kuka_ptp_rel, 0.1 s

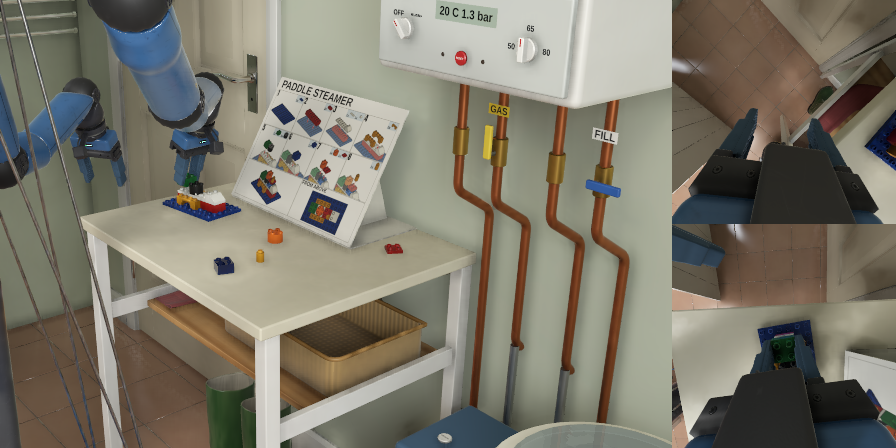R joints -33 47 42 15 -76 -52, 597 191 64, 4 34 -94, 99 -13 0, 31. L joints 21 8 100 0 -88 -1, 526 383 42, 32 12 -94, 33 -94 -1, 72. Torso joints 678. Base. Camera -801 -1161 677, 78 52 -35, 56 -82 2

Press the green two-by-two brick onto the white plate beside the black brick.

R: PTP_REL {A1 -0.05, A2 0.09, A3 -0.22, A4 0.00, A5 0.14, A6 0.01}
R: GRIP(0.3)
